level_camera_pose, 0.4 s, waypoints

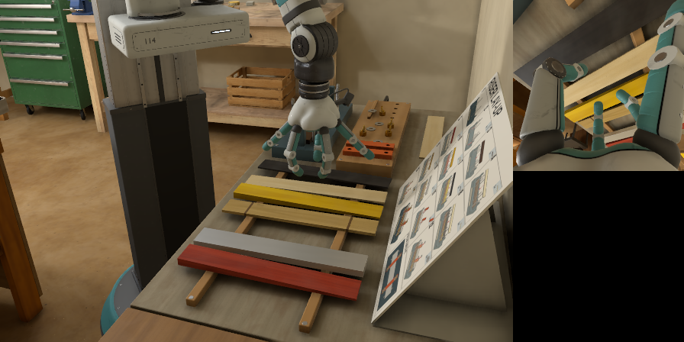R 99 452 950, 0 100 1, -29 1 -96, 64, tips 0 -40 147, 111 -36 131, 23 33 147, -24 32 147, -112 -37 130. Camera 491, -2 44 90, 100 5 0
R525613488500600501471501404064t500500500i500500500m500500500r500500500l500500500

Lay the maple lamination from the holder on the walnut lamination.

R525618483500600499464499407064i503499497m501501500r499501500
